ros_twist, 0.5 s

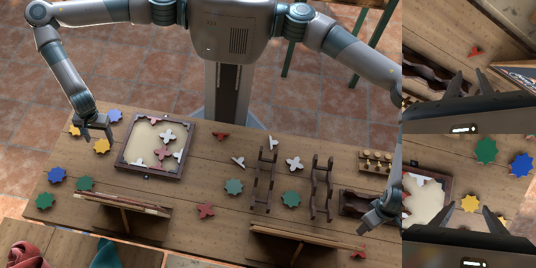R 437 -457 76, 0 0 -100, 4 -100 0, 84. L 636 569 102, -1 -1 -100, 63 -77 0, 42. Base. Camera 1169 98 1429, -52 -10 -85, -17 98 -1

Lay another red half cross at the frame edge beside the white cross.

right_twist: {linear: {x: -0.009, y: -0.007, z: -0.034}, angular: {x: 0.00, y: 0.00, z: 0.02}}
right_gripper: {position: 0.084}
left_twist: {linear: {x: 0.099, y: 0.010, z: -0.082}, angular: {x: 0.00, y: 0.00, z: 0.19}}
left_gripper: {position: 0.042}
cmd_vel: {linear: {x: 0.000, y: 0.000}, angular: {z: 0.000}}
